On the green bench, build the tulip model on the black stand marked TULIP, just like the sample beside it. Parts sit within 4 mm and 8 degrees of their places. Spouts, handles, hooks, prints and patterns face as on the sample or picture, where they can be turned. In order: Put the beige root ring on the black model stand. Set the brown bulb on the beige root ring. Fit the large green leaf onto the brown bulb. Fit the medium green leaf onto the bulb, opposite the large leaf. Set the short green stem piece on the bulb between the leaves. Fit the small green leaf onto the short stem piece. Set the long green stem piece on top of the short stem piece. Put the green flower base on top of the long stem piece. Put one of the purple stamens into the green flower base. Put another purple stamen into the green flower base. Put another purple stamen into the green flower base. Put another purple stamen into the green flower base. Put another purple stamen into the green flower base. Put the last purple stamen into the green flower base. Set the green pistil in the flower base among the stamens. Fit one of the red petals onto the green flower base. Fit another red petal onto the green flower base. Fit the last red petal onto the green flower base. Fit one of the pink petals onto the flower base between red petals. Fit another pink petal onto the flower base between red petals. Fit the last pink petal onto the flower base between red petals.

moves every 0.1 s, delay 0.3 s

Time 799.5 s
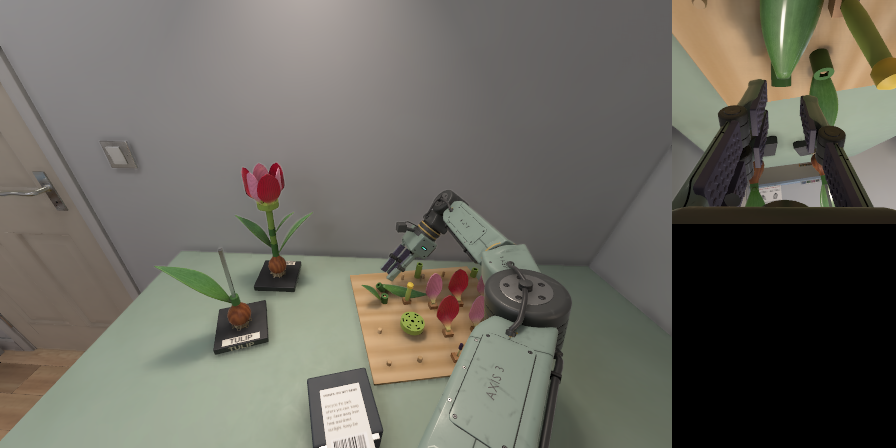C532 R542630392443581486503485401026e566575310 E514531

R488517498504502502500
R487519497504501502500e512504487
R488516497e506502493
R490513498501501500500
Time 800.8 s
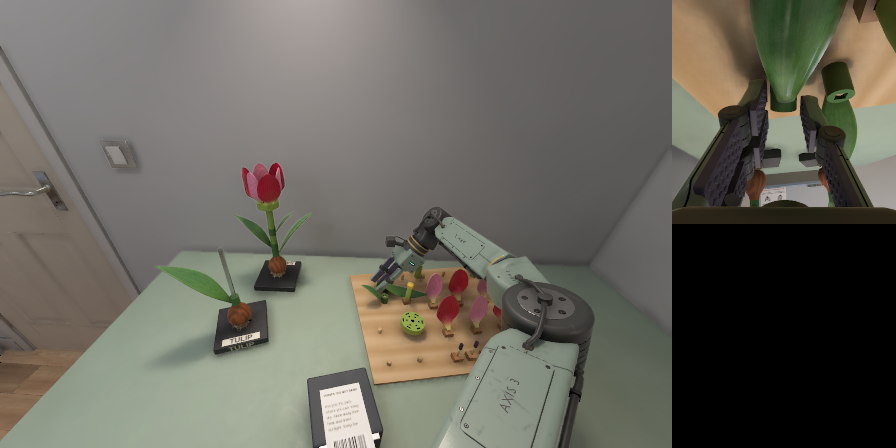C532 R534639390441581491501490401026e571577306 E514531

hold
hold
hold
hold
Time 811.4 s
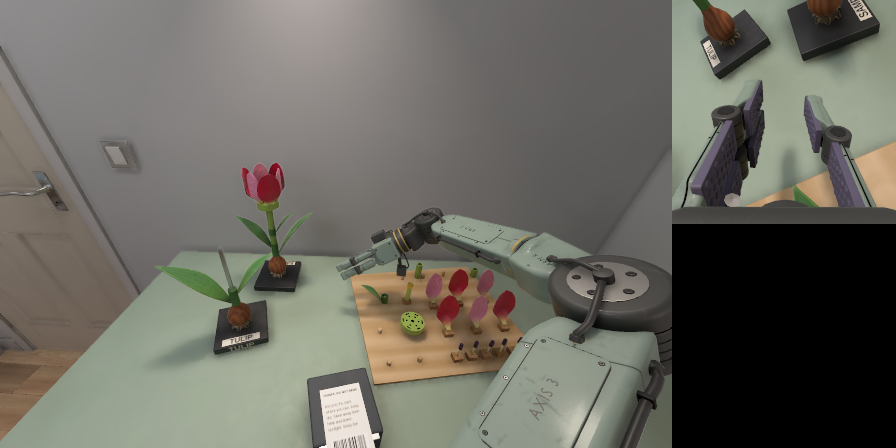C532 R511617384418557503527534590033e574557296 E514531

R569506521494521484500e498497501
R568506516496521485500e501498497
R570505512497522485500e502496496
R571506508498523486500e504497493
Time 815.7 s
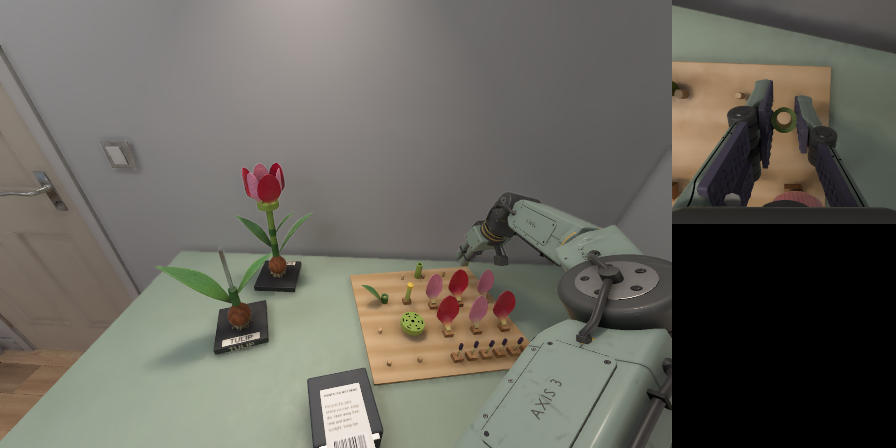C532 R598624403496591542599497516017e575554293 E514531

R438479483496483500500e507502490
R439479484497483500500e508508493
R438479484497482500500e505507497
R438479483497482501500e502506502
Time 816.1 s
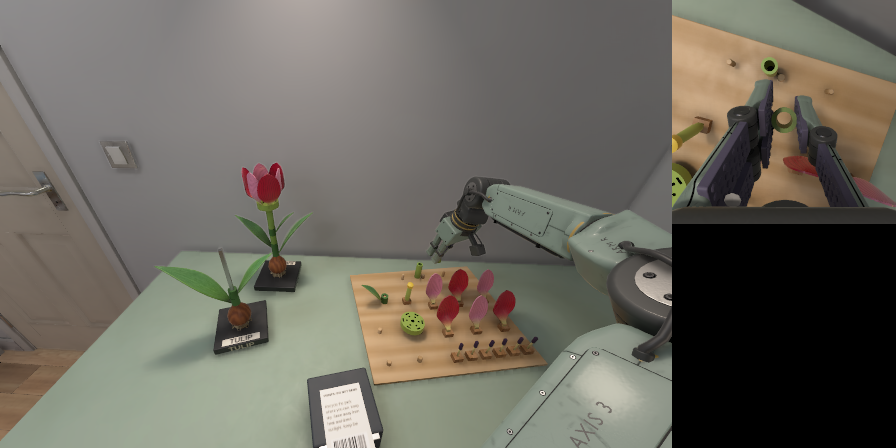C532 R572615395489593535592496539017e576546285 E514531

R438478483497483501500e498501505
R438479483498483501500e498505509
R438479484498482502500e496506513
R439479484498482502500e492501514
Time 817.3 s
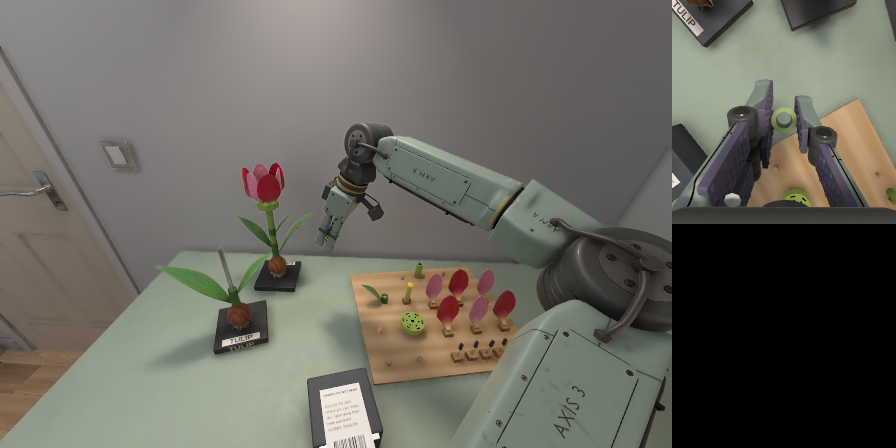C532 R493587374467594511539503592017e569549296 E514531

R439482484501486504500
R437484483502487505500
R438488483502488504500e468499521
R446492485501491503500
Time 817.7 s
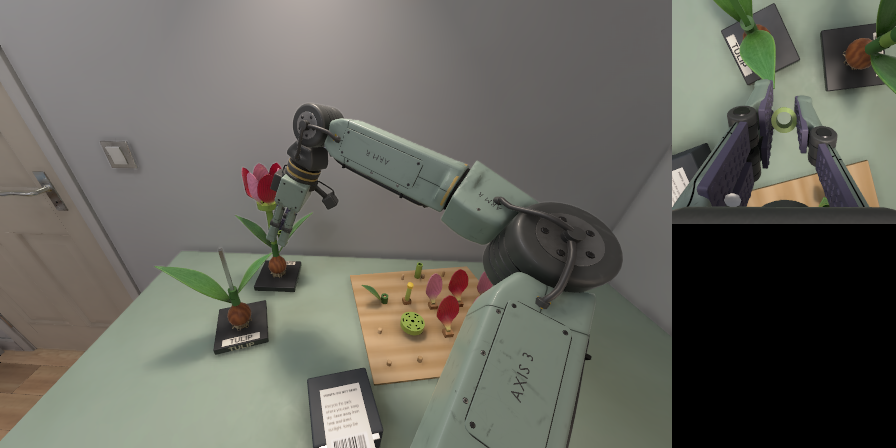C532 R466578367460592504515503599017e559547306 E514531

R457496489501495503500
R476499494501498502500
hold
R501500500
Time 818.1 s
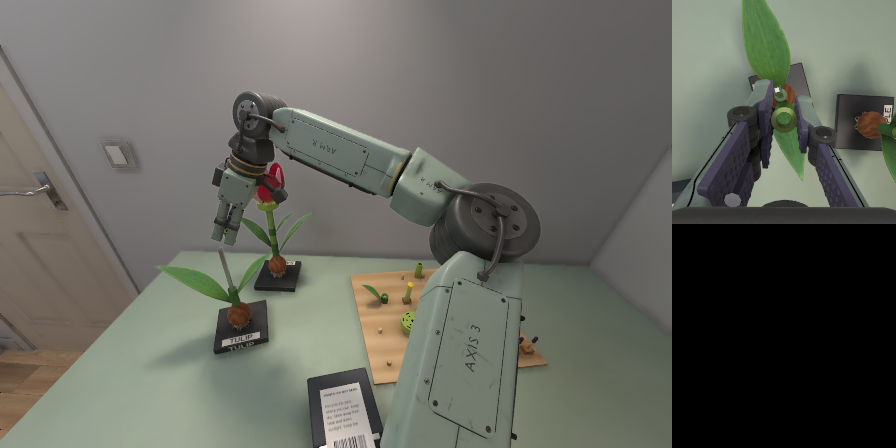C532 R442573360456590499500501600017e545545315 E514531

R501500500
R500501500
R500505500
R500510500500500499500
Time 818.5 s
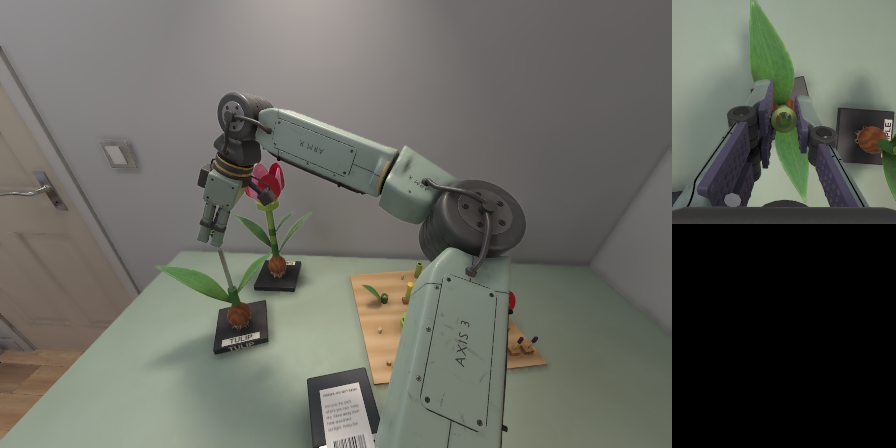C532 R438573359454589499499500600017e541544317 E514531

R500513500
R500515500
R500523500
R500533500
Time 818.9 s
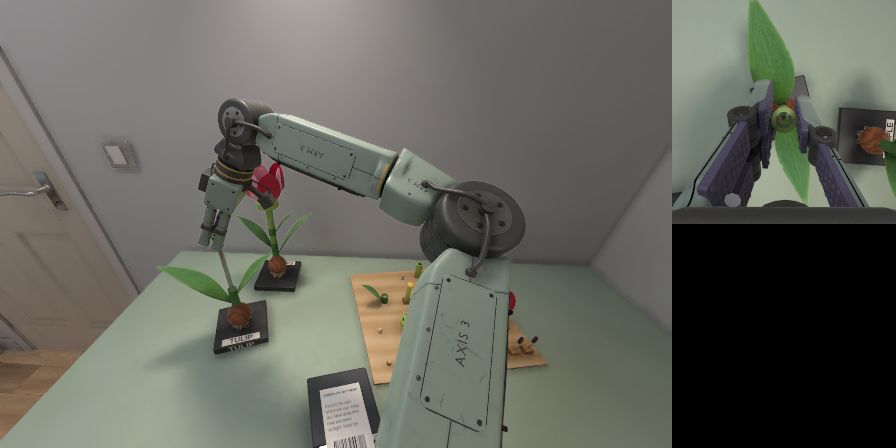C532 R438576359455589499499500600017e542545317 E514531

R501540500
R501541500e507520506
R500541499
R500537499
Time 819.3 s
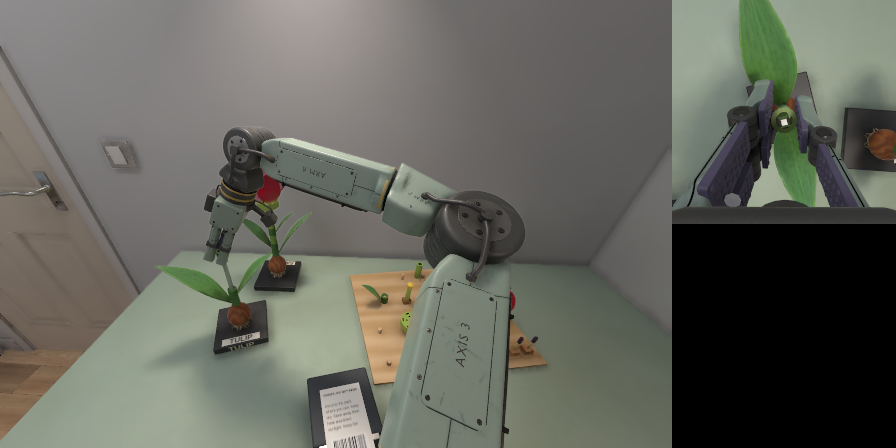C532 R438587359455589499499500600017e544548318 E514531

R500527500
R500516500
R501507500
hold
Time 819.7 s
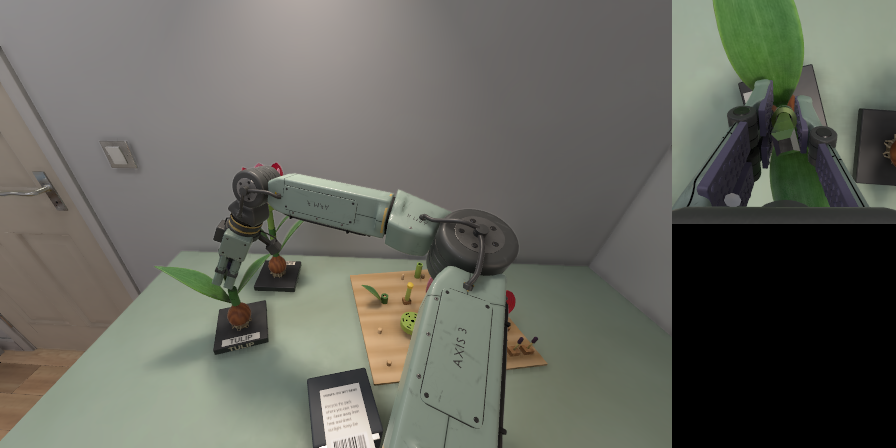C532 R438605359455589499499500600017e547557320 E514531

hold
hold
R500500500500500500512
hold
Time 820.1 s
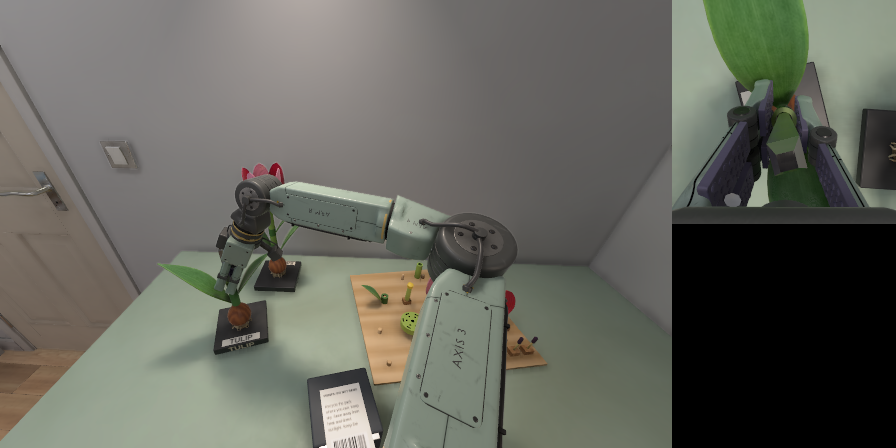C532 R438607359455589499499500600017e547558320 E514531

hold
hold
hold
hold
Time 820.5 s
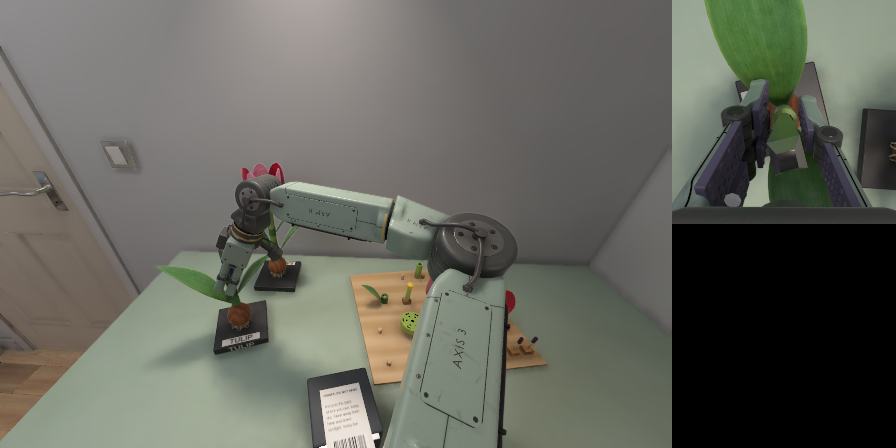C532 R438607358455589499499500600027e547558320 E514531

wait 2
R507485500
R515470500
R520461500
R521460501
R526456502500499499500
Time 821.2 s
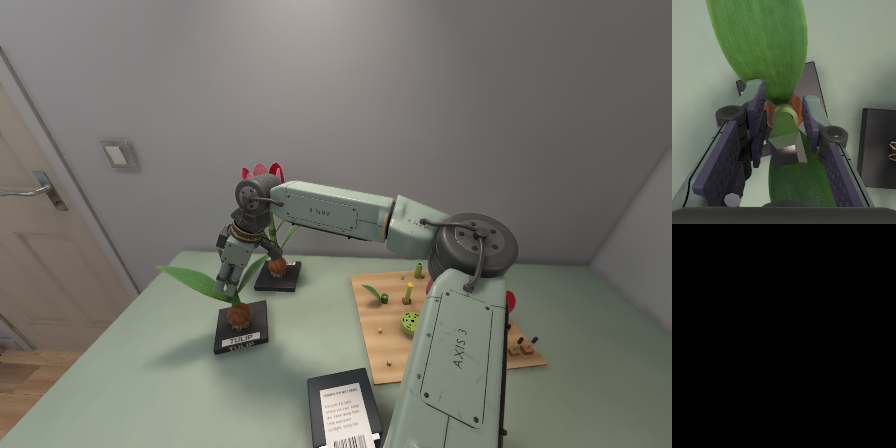C532 R440603358455589499499500600029e549555318 E514531

R535454504500498498500e510488487
R548469507501495497500
R558491512501493495500
R563508515501492494500
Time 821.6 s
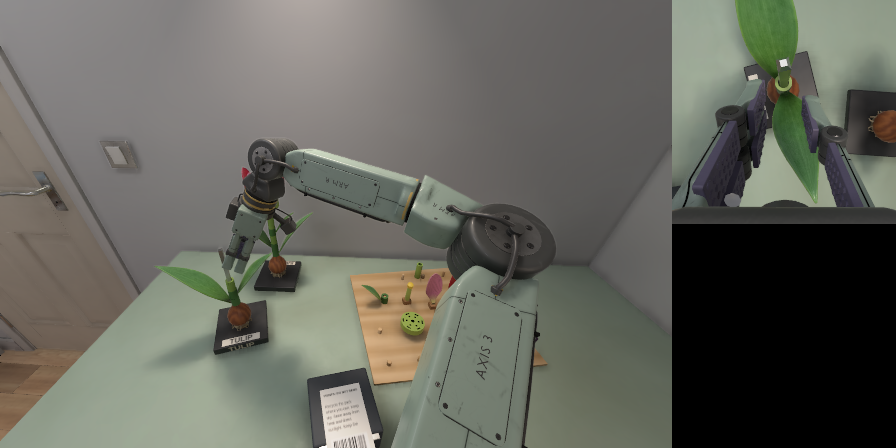C532 R450584359456590499498500600029e553549312 E514531

R563517515501492493500
R562522515501492493500
R561524515501491493500
R560525516501491494500e516517492
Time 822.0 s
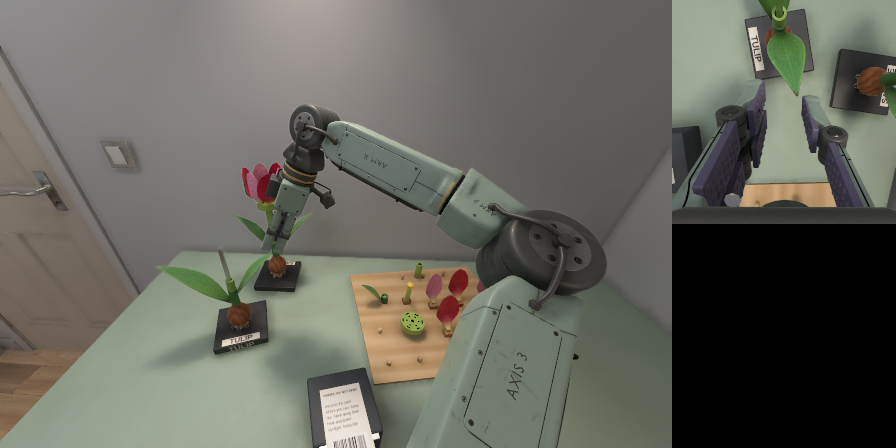C532 R471580363461592497490498599029e560551308 E514531

R561525516501492493500e514516493
R560525515501492493500
R560527515501491493500
R556532514501492494500
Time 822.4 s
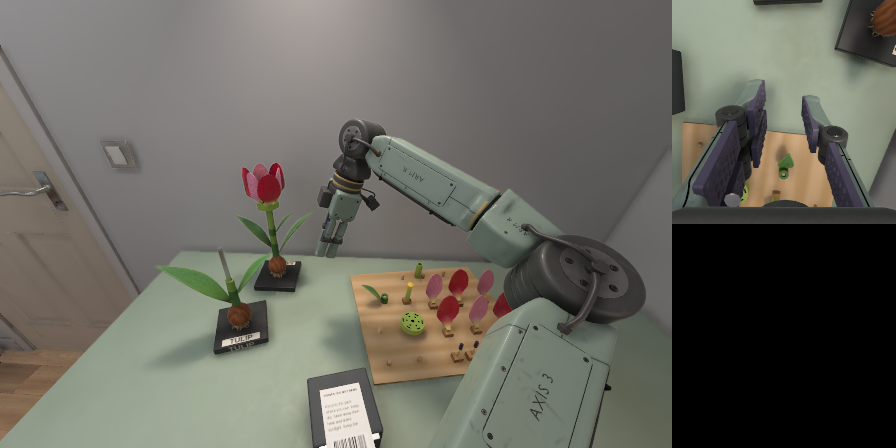C532 R497589370470595495477498597029e568557303 E514531

R552538513501492494500
R543546511500493495500
R533553508500495496500
R519551505500497497500
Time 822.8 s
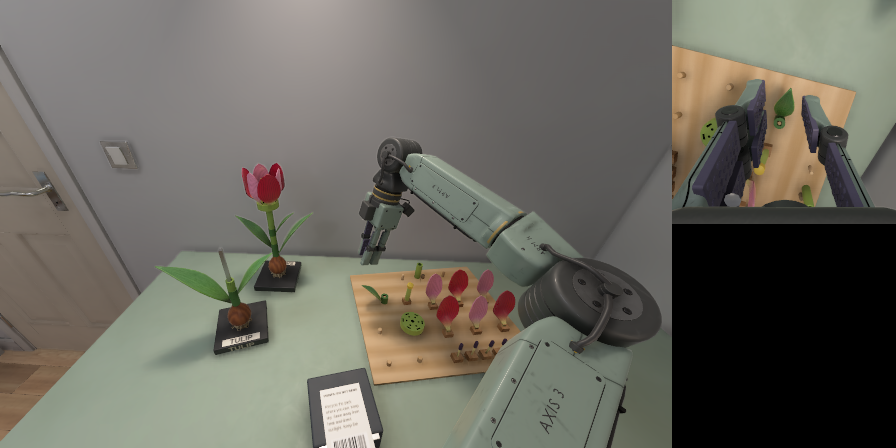C532 R525603377480598493464500593029e574565300 E514531

R508542502501498497500
R502524501501499498500
hold
R500501500
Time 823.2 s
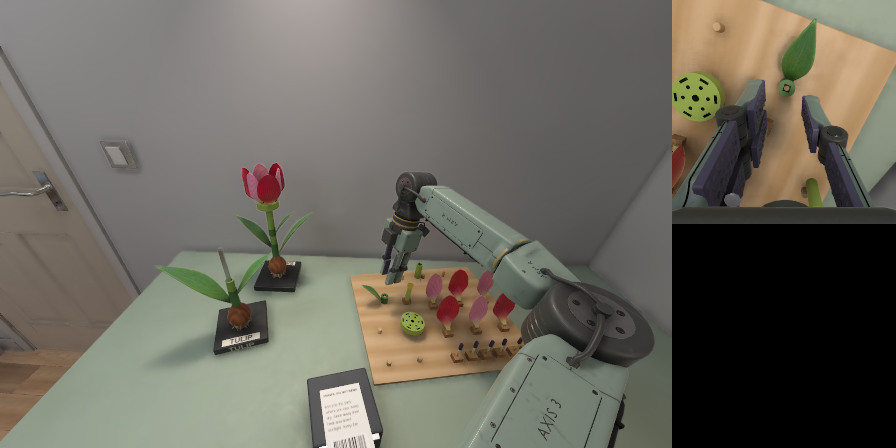C532 R537622379484598491458502591029e576572300 E514531

R500500500
R500502500
R499511501500501501500
R499522501500501502500
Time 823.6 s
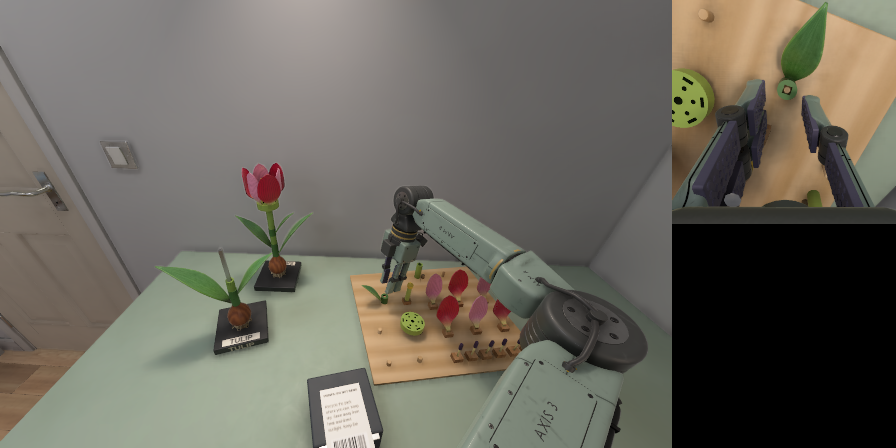C532 R538628380486599492457502590029e576575300 E514531

R499526501500501502500
R499524500500501502500
R500519500
R500515500
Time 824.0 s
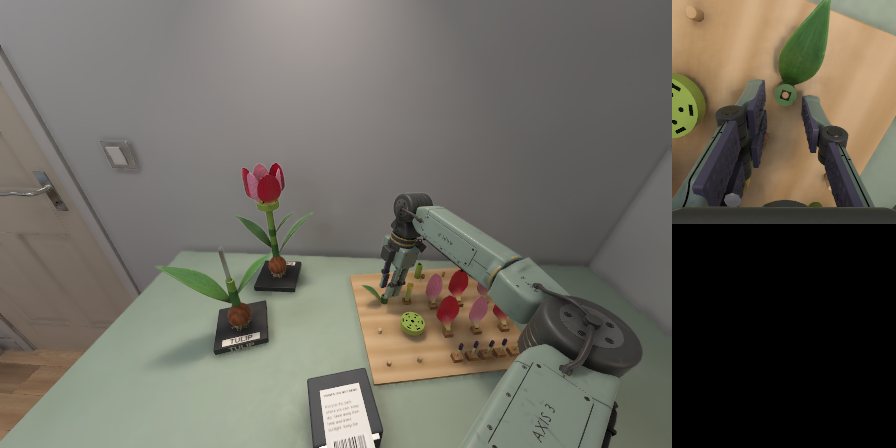C532 R538634380484598492458501591029e577577300 E514531

R500508500
hold
hold
R500500500501500500483
